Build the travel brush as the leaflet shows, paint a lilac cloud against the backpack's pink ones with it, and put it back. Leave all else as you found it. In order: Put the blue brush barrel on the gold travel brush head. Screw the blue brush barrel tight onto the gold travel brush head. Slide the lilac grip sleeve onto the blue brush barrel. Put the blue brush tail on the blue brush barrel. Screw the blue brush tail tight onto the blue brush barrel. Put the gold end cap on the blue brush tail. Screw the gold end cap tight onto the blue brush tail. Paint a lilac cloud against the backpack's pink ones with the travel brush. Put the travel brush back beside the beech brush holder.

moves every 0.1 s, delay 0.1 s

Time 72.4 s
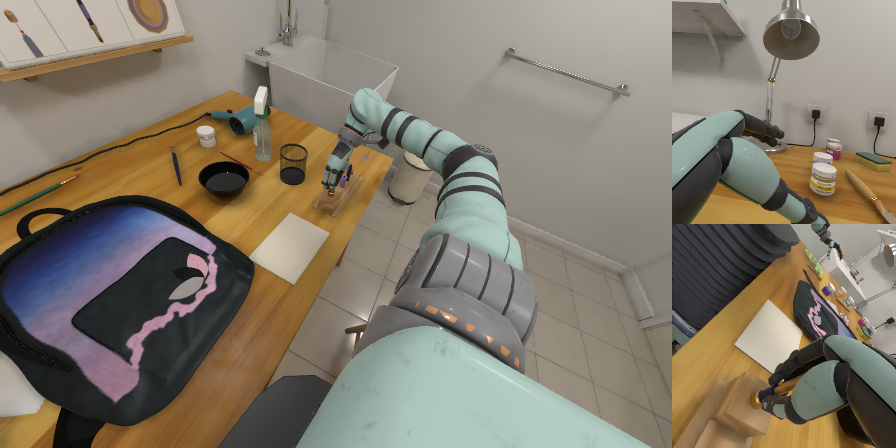C550 R519609373500600500441500419009t513528605i520550605m505549605e575559338 L388603168470543585591541511081t513510603i518411604m503411605e479568098 E445543

Rt502523490i498491496m499491495
Rm499491495
Ri498489496m499490495
R500500498i498488495
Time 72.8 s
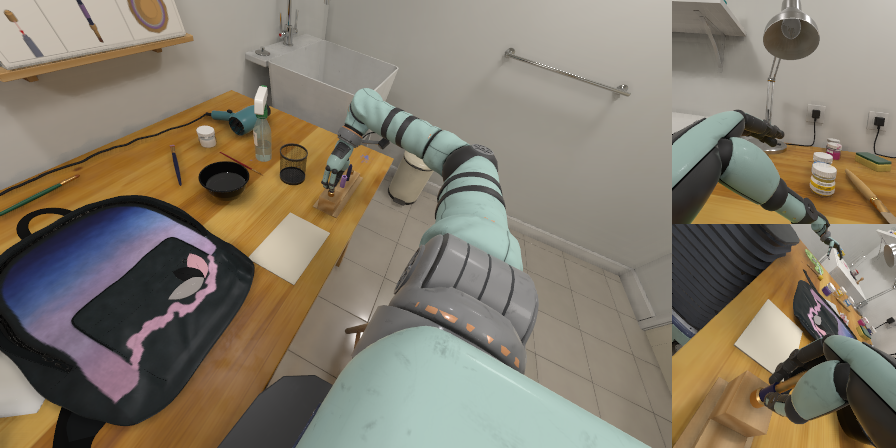C550 R519609373500600500441500419005t513531603i520550605m504548604e575559338 L388603168470543585591541511081t513510603i518411604m503411605e480568098 E445543

R500501498500501500500
R501501499500517500500
R501501499500538499500
R501501499500548500500e535496478
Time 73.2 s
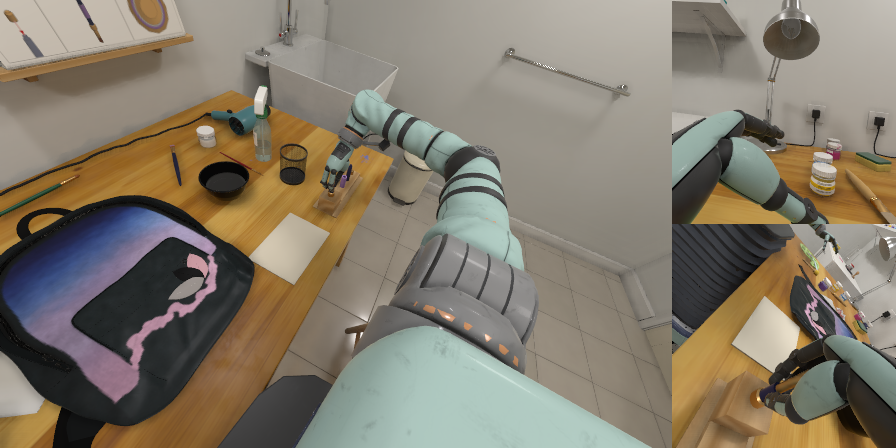C550 R519610373500600500438500422004t513531603i520550604m504547604e577558337 L388603168470543585591541511081t513510603i518411604m503411605e479569098 E445543

R501501499500550500500
R501502499500551500500
R500502499501551500500t506520492i498490497
R501501500501550500500
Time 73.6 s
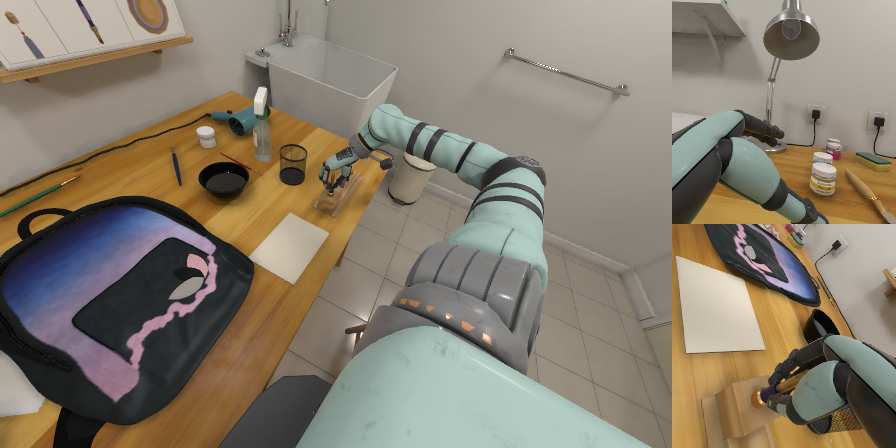C550 R518610373501600500400501492003t509532603i520549604m504547604e591555327 L388603168470543585591541511081t513510603i518411604m503411605e479569098 E445543

R501501500500548501500
R499502498500545501500t507519492i497488495e504482495
R499502498500544500500e501501499
R500502500501546500500t507518492
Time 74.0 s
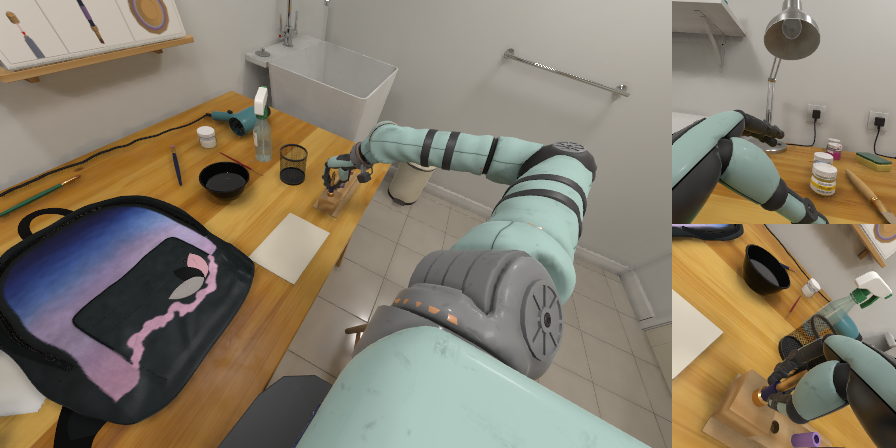C550 R519610374501600499416501554003t510533603i521549605m504546604e596544323 L388603168470543585591541512081t513510603i518411604m503411605e479569098 E445543

R499502501501548501500m501493497
R499501500501550501500
R499501500501551500500t509518492
R500501501501543499500
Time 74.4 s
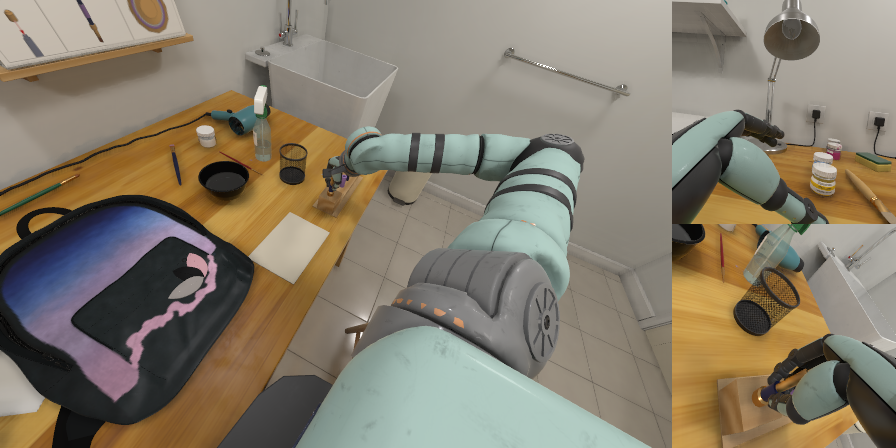C550 R519610373499600499471501596002t510532603i521549605m505546604e591542328 L388602168470543585591541512081t513510603i518411604m503411605e479569098 E445543

R500501501501524499500
hold
Rm499494497
Rt510517493
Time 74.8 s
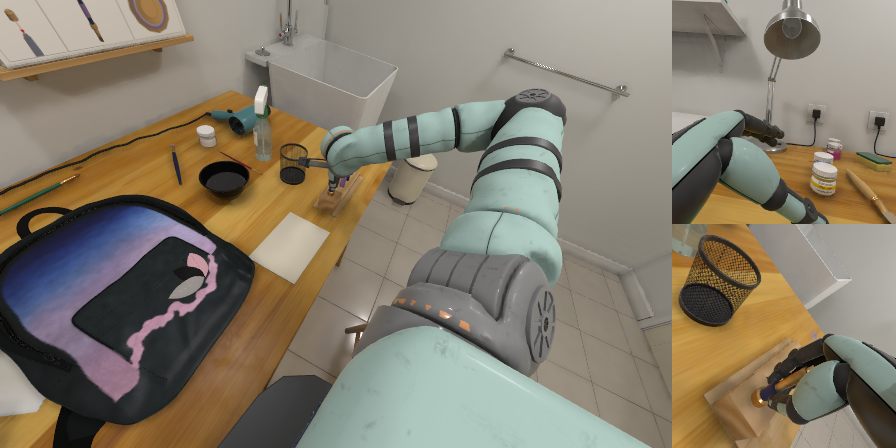C550 R519610373500600501521499598003t510532603i521549605m505546604e579532334 L388603168470543585591541512081t513510603i518411604m503411605e480568098 E445543

Rt506511496i498493497m500496498
R500500500t501502500i500499500m501500500
Rt500499500i500501500m501501500
Rt500498500i500501500m500502500
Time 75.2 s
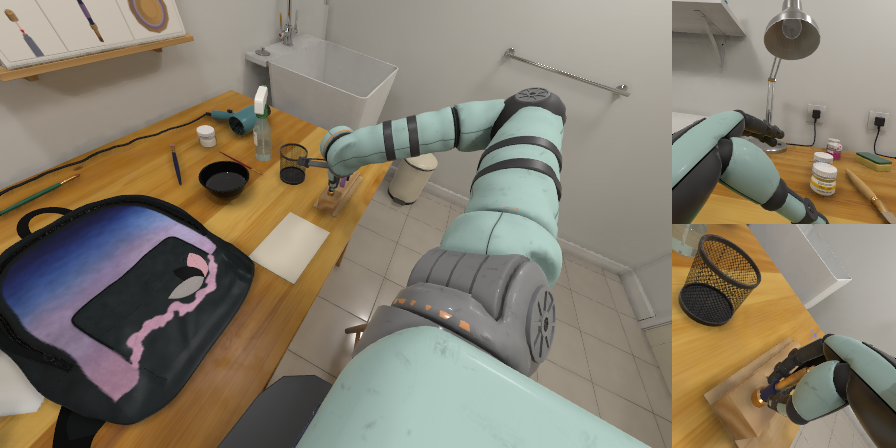C550 R519610373500600501521499598003t510532603i522550605m505546604e579532334 L388602168470543585591541512081t513510603i518411604m503411605e480568098 E445543

R500497500499498500500t500498500i500502500m500502500
R500492500499492500500t501498500i500503500m500503501
R500487500500485500500t502492500i500508500m500510501
R501481499500478501500t503488500i499508500m500514501e530525484
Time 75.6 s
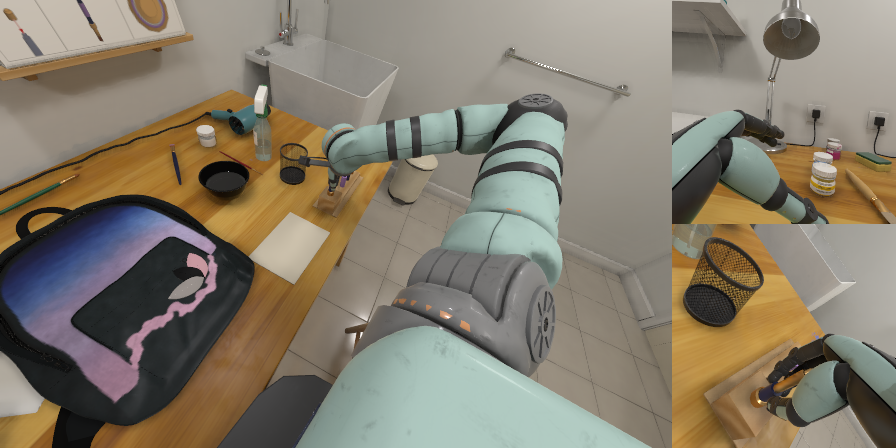C550 R519609373500600499515501599009t509529603i522552605m505548604e582535332 L388602168470543585591541511081t513510603i518411604m503411605e480568098 E445543

R502475499500470501500t503490501m500510501
R502471499501464500500t502495501
R502471502501460500500
R506477511500459500500i499501500
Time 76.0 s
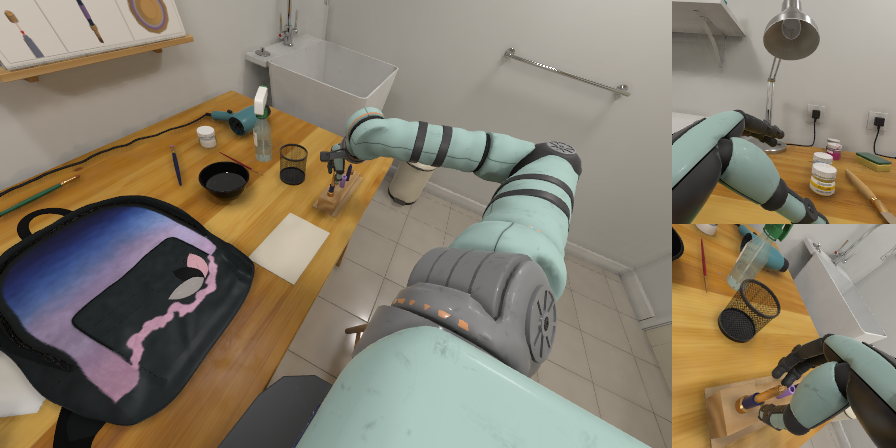C550 R519599373500600500472500596029t512518604i521560605m505560605e595547324 L388603168470543585591541511081t513510603i518411604m503411605e479569098 E445543

R510486521500459500500
R515497530500460500500
R517508534500466501500
R516522531501478501500
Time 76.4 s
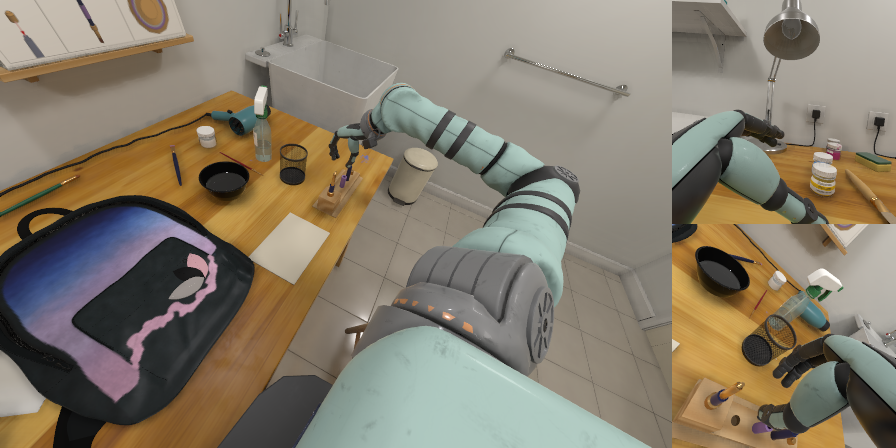C550 R522593380500600499426501567029t513518604i520560605m505560605e597554322 L388603168470543585591541511081t513510603i518411604m503411605e479569098 E445543

R513528525501488500500
R509525517
R506517510
R503507504
